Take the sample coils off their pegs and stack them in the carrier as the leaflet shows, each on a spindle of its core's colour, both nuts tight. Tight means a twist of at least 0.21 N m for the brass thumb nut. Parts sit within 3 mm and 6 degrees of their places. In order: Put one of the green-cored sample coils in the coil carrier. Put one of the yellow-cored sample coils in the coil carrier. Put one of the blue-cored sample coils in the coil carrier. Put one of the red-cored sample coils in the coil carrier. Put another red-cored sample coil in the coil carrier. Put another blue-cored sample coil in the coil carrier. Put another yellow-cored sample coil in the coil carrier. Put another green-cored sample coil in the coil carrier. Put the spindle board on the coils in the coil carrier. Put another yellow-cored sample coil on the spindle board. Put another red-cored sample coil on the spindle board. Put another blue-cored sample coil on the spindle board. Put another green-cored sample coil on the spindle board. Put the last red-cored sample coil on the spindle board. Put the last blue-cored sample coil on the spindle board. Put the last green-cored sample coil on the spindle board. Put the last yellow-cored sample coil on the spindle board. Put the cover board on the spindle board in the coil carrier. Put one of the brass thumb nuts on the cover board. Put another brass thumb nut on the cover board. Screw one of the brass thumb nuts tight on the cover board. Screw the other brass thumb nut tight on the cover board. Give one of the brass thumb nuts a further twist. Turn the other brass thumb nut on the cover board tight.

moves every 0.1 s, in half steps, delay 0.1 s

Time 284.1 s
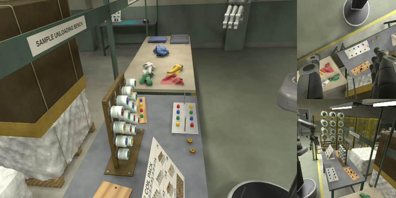C530 R628561574500600500439500421152t500408676i530590678m500590678r470590678e680489490

hold
B500500503
B500500512
B500500524
B500500536
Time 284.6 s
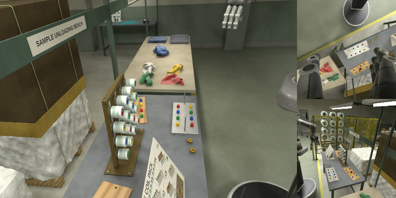C530 R625561573500600500441500419152t500408676i530590678m500590678r470590678e679489490

R496500497 B500500547
B500500556
B500500563
B500500569
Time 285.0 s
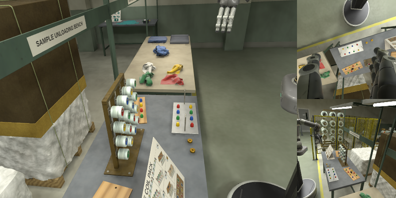C530 R611561563500600500452500412152t500408676i530590678m500590678r470590678e676489487

B500500574
R499500498 B500500576
B500500576
B500500574
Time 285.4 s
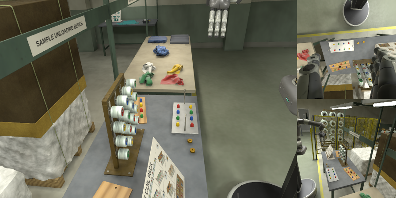C530 R589561538500600500475500403152t500408676i530590678m500590678r470590678e670489482

B500500571
B500500566
B500500559
B500500551
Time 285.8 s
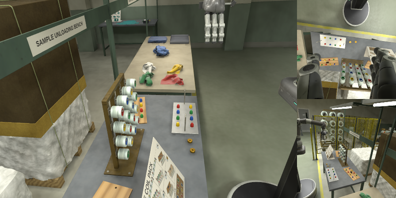C530 R575561513500600500496500400152t500408676i530590678m500590678r470590678e667489476

R502500502 B500500541
B500500529
B500500518
R499500504 B501500507
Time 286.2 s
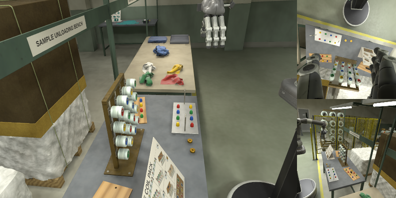C530 R571561500500600500507500400152t500408676i530590678m500590678r470590678e665489472

B508500501
R500500502 B519500499
B532500500
B543500501
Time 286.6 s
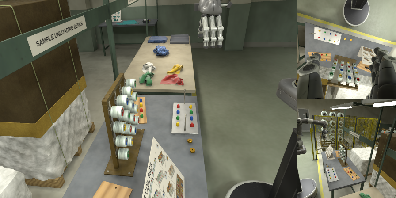C530 R565560499499600500508500400152t500408676i530590678m500590678r470590678e661489471

B552500501
B558500501
B561500501
B562500502
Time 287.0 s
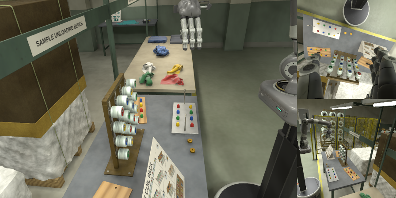C530 R541561496500600500509500400152t500408676i530590678m500590678r470590678e639489469

B560500502
B555500502
B548500501
B538500501
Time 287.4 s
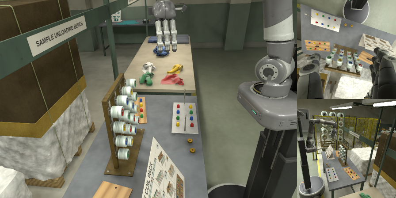C530 R515561493500600500509500400152t500408676i530590678m500590678r470590678e613489467

B526500501
B513500500
hold
hold
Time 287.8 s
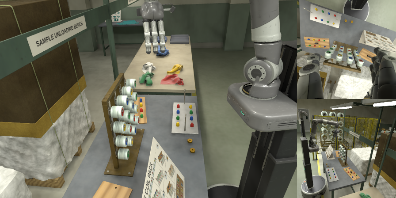C530 R505561492500600500509500400152t500408676i530590678m500590678r470590678e601489466

hold
hold
hold
hold
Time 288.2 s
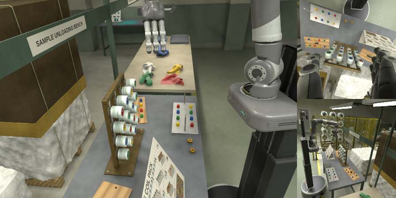C530 R506561492500600500509500400152t500408676i530590678m500590678r470590678e601489466

hold
R500504500
R500512500e500510500
R500520500e500524500
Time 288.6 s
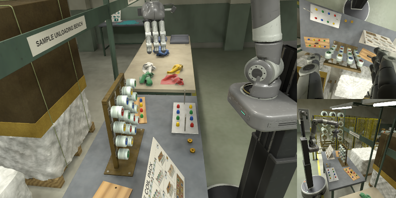C530 R506561492500600500509500400152t500408676i530590678m500590678r470590678e601489466

R500530500e500534500
R500540500e500538500
R500550500e500540500
R500550500e500540500
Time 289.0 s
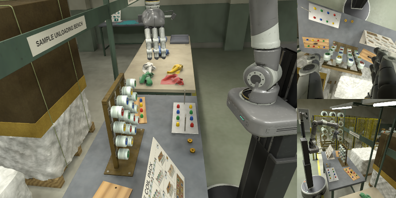C530 R506568492500600500509500400152t500408676i530590678m500590678r470590678e601495466

R500544500e500540500
R500538500e500540500
R500538500e500540500
R500536500e500540500
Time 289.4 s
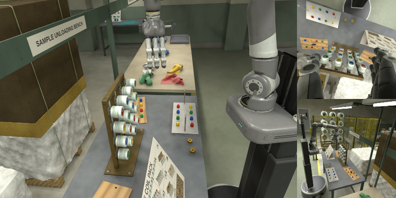C530 R506578492500600500509500400152t500408676i530590678m500590678r470590678e601504466

R500540500e500540500
R500538500e500540500
R500540500e500540500
R500540500e500540500
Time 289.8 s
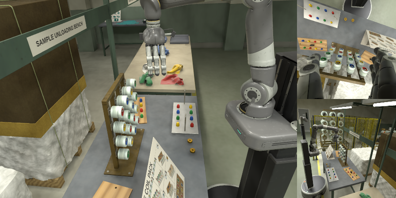C530 R506588492500600500509500400152t500408676i530590678m500590678r470590678e601513466

R500538500e500540500
R500538500e500540500
R500540500e500540500
R500542500e500540500
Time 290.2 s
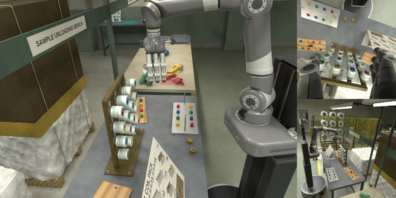C530 R506597492500600500509500400152t500408676i530590678m500590678r470590678e601522466

R500538500e500540500
R500538500e500540500
R500538500e500540500
R500540500e500540500
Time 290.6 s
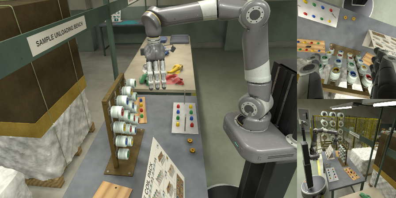C530 R506606492500600500509500400152t500408676i530590678m500590678r470590678e601531466

R500534500e500540500
R502524500e500538498
R502514500e500524498
hold
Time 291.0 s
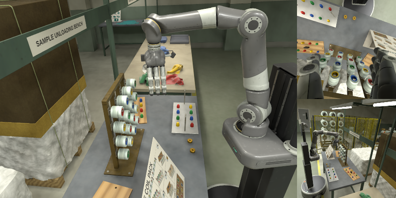C530 R506612492500600500509500400152t500408676i530590678m500590678r470590678e601540465

hold
R501496506496510501500t500502500i500498500m500498500r500498500
R503490515492522500500t500511500i500489500m500489500r500489500
R505488534487538502500t500512500i500488500m500488500r500488500
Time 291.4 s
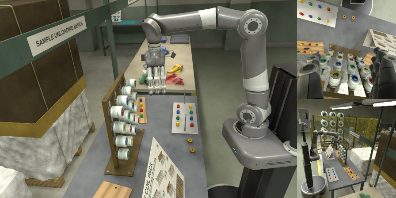C530 R506612493499600498504498400152t500409676i530589678m500589678r470589678e601541466

R508492551483550503500t500510499i500489499m500489499r500489499
R512498564479560502500t500508499i500490499m500490499r500490499
R512502570477566501500t500507500i500489500m500489500r500489500
R513506568476568499500t500506500i500488500m500488500r500488500
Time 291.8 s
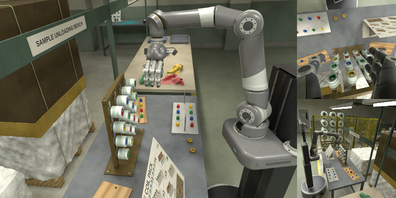C530 R508610504495599486464485408127t500422676i530572678m500572678r470572678e601541469

R512510564476568497500t500507500i500488500m500488500r500488500
R508514561476568497500t500508499i500488500m500488500r500488500
R507516557475568495500t500508499i500488500m500488500r500488500
R506518550475566495500t500509499i500488500m500488500r500488500
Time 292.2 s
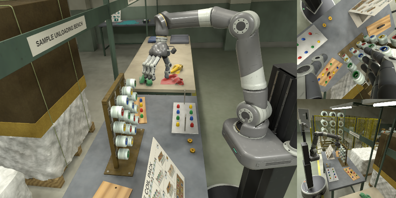C530 R510613518485595472423472443104t500431676i530558678m500558678r470558678e599543476

R507520546475566493500t500509500i500488500m500488500r500488500
R504522540473566492500t500511500i500495500m500495500r500495500
R503524535471566492500t500511500i500495500m500495500r500495500
R501524533471566492500t500511500
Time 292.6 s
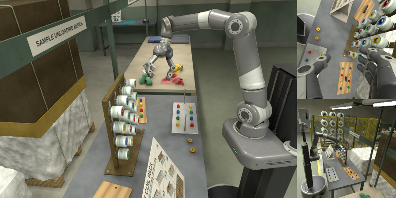C530 R511617527474589463405470495082t500441676i530547678m500547678r470547678e598545482

R499524526471564492500t500511500
R496526522469564490500t500505500i500496500m500496500r500496500
R494528517467564489500i500499500m500499500r500499500
R493530513467564489500t500504500i500498500m500498500r500498500e507500506
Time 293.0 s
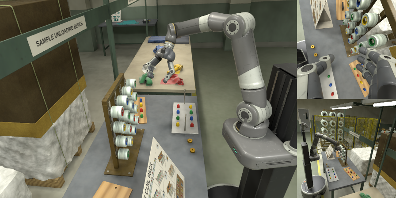C530 R510622533461582459414483548069t500451676i530543678m500543678r470543678e598546485

R490530508467564489500t500503500i500501500m500501500r500501500
R487532502466562489500
R482534496465562491500
R479536494465562491500
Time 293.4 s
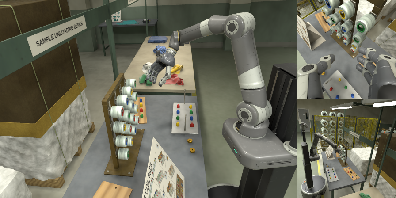C530 R507630534448576460447508584067t500453676i530543678m500543678r470543678e598546486

R474538489463562490500
R465542481461560490500
R458546477463558490500
R449544477471548494500
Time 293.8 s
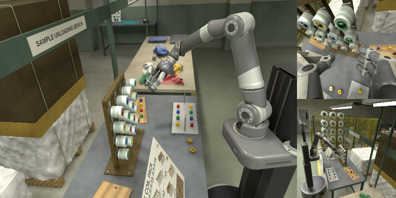C530 R501637532437570465485534593067t500453676i530544678m500544678r470544678e597546485

R447540479476536495500
R454532485488520498500
R466522489
R481508494
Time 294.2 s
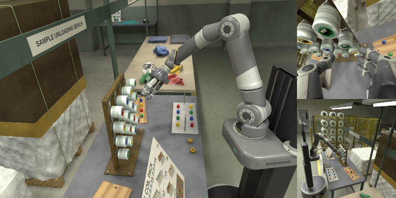C530 R491646529431566471512550586067t500453676i530544678m500544678r470544678e592547485

R493502496500500500500
hold
hold
R491504496502504509500
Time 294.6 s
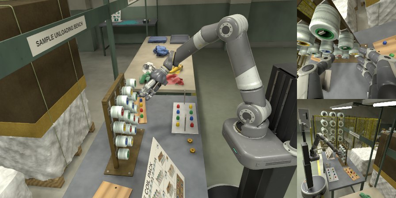C530 R488647528431567471513550585067t500453676i530544678m500544678r470544678e591548486

R477510493503508517500
R469514492503512523500
R464516495503514525500
R466512497503514525500
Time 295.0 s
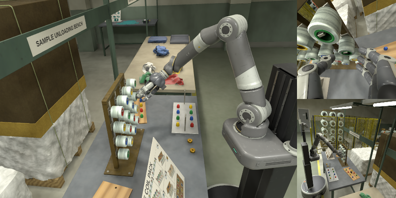C530 R482649527421557477512550586067t500453676i530544678m500544678r470544678e591548486

R471508500503514523500
R476506499502512519500
R482504500501510515500
R490502500
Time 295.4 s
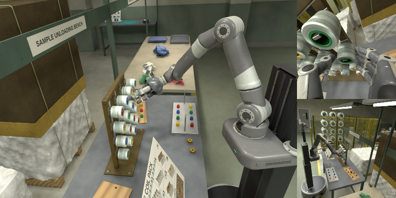C530 R476651527412545486512550586067t500453676i530544678m500544678r470544678e589550489

R498500500502502502500e505500507
Re505500505
hold
Rt500504500i500496500m500496500r500496500
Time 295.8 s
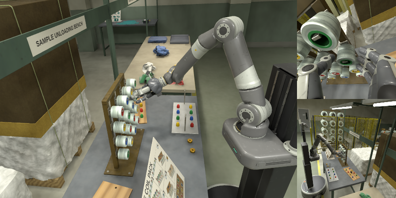C530 R475651527411543488512550586067t500453676i530544678m500544678r470544678e589550490

Rt500512500i500488500m500488500r500488500
R500498500t500512500i500488500m500488500r500488500
R500498500t500503500i500499500m500499500r500499500
R500496500t500506498i500498499m500497499r500498499
